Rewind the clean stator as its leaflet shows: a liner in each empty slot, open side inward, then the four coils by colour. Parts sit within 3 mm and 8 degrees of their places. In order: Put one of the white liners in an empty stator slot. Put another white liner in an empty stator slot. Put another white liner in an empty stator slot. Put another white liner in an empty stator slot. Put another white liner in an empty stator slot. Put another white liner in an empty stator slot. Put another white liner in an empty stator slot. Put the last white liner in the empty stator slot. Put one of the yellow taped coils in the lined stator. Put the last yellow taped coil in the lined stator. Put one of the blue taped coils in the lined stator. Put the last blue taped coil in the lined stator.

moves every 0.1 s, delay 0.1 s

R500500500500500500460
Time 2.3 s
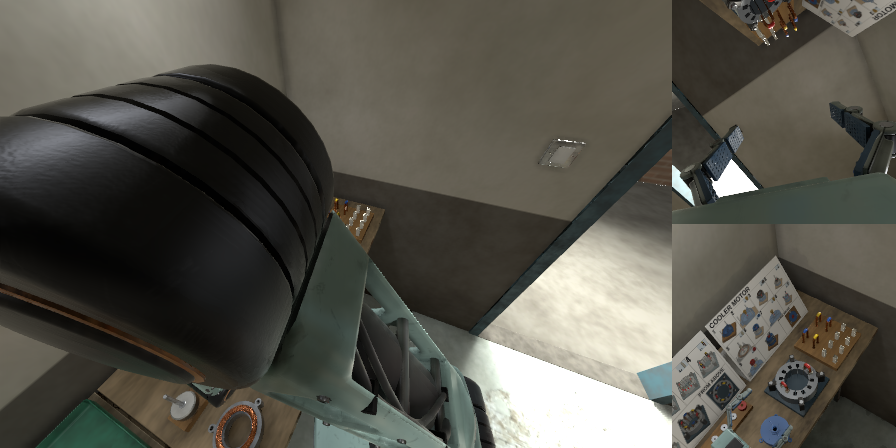C542 R487601338545506589416471545138e487514266

R502501502499500501460
R505503504498500503460
R511507508495501507460
R516512513491502511460
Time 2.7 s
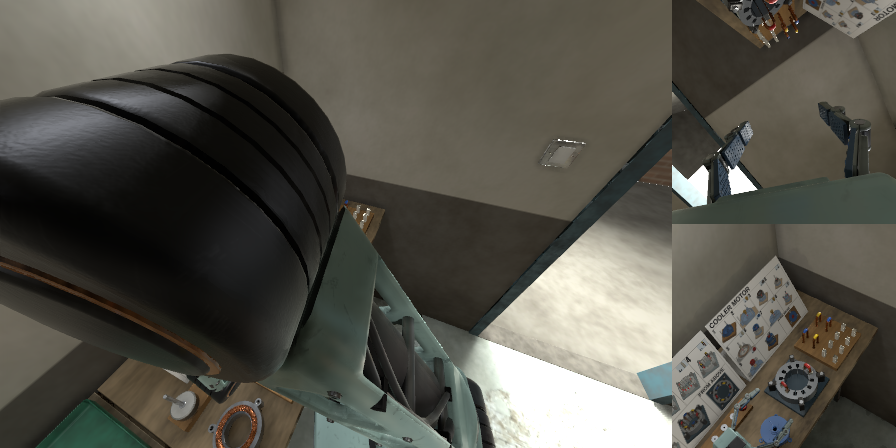C542 R489602339545510589417469546105e488514266

R523516519487502515460
R530521524484502519460
R535524527482503522460
R536526529480503524470
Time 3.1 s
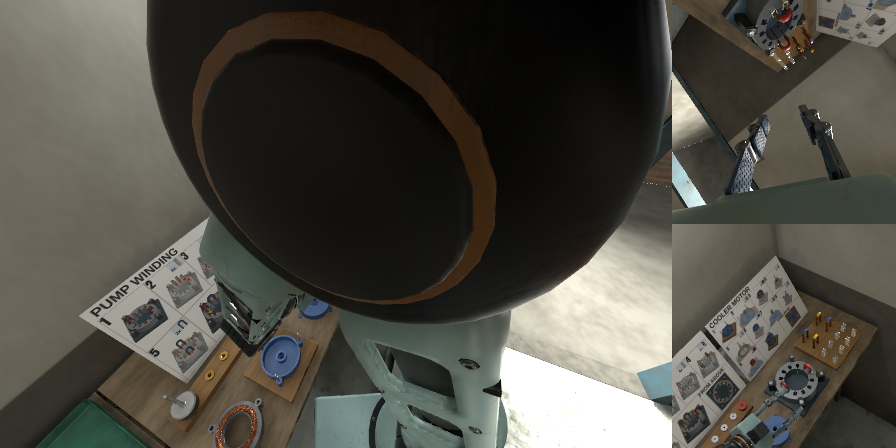C542 R500609348542538582427460556047e504507269

R536527529479503525500
R536527528479503526500
R529521523483502522500
R519512517489501515500
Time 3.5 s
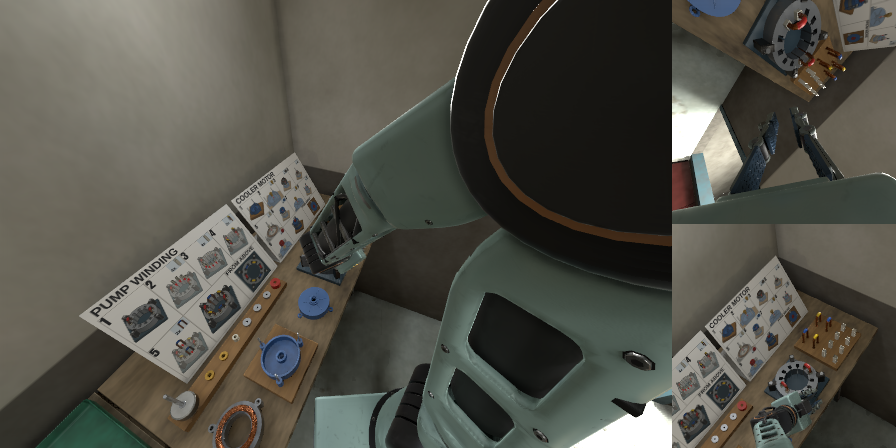C542 R516621361526573564447456572024e524502267

R514509512492501510500
R513508511493501509500
R513509512493501509500
R513508512494501508500
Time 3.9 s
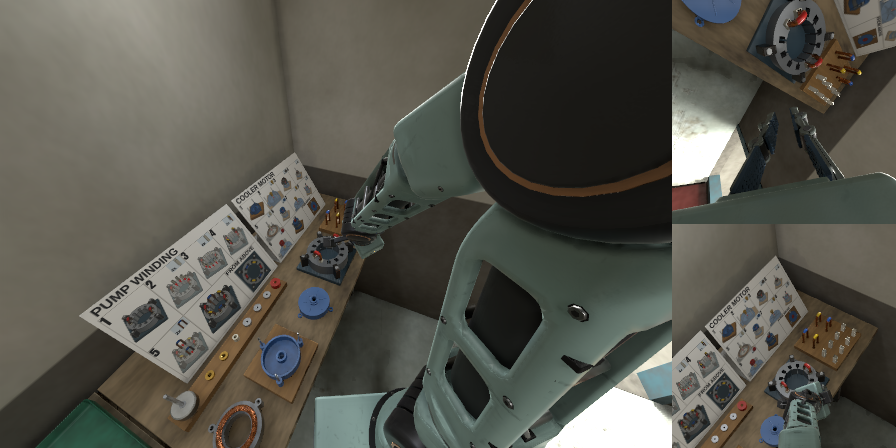C542 R523625367514584553455458578024e527503270

R512507511494501508500
R512506510494501508500
R511507509494501507500
R509506508495501506500
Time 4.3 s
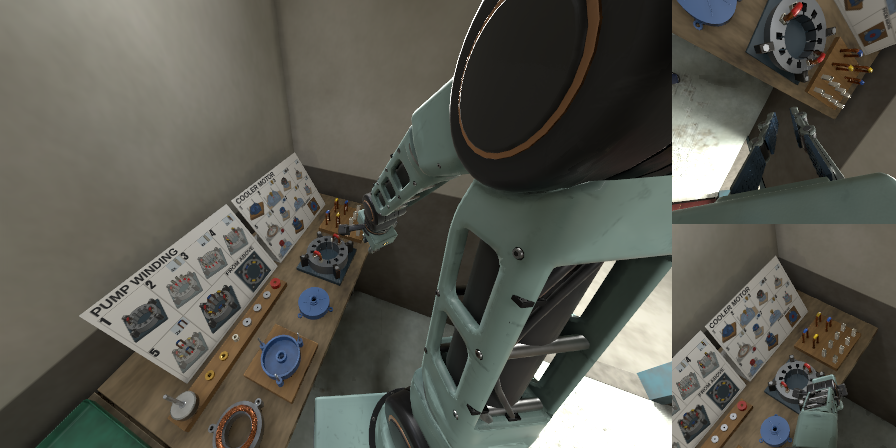C542 R528629371504589545461460583024e528504277

R506504506497500505500
hold
hold
hold
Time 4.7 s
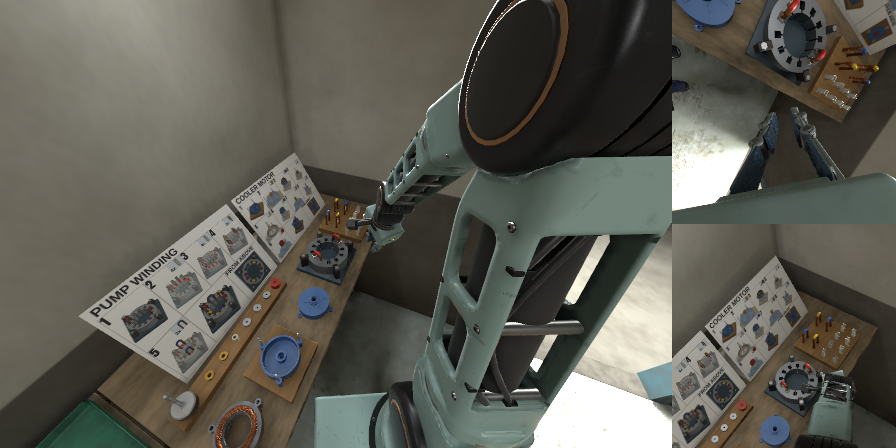C542 R530630373499591541463461585024e531505281

R500501500
hold
B501498502
B503495505
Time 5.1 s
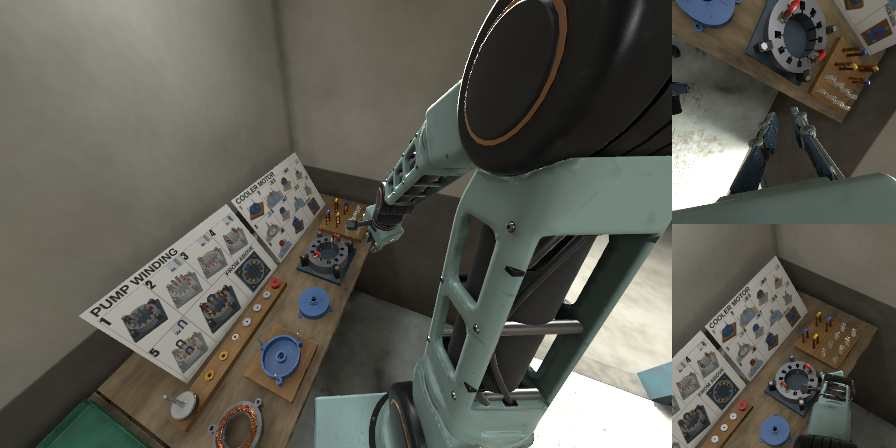C542 R530630373499591542463461585024e531505282

B505491509
B506488512
B508486515
B509483518
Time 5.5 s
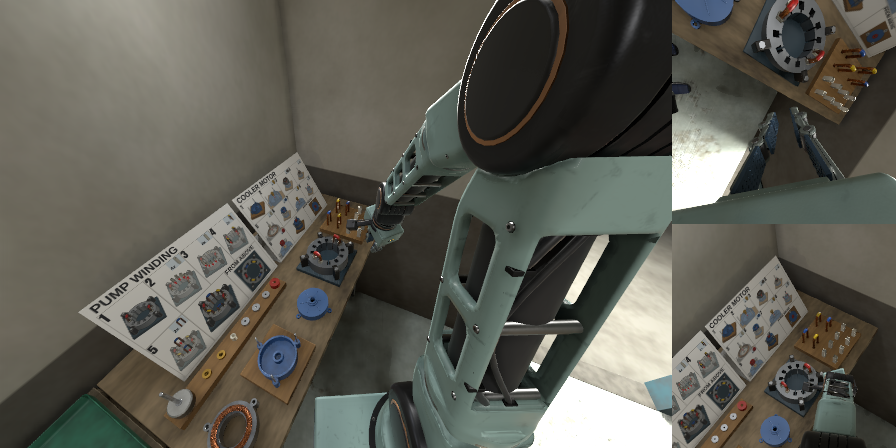C542 R530630373499591542463461585024e531505281

B511480521
B513477525
B514475527
B515473529
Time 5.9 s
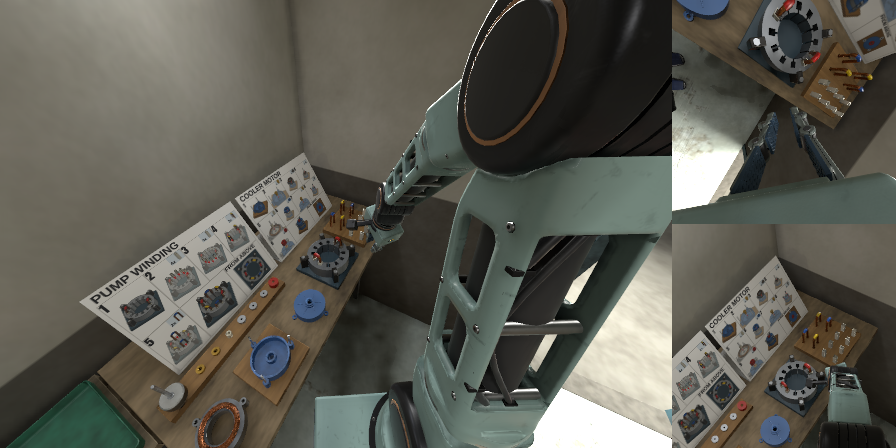C542 R530630373499591542464461585024e530505281

B517470532
B518468534
B519467535
B520465537
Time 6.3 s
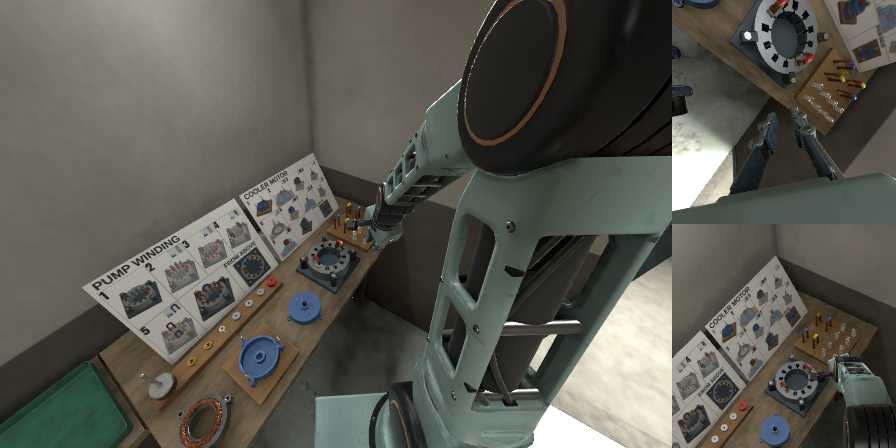C542 R530630373499591542463461585024e530505281

B521464539
B521463539
B522462540
B522461541
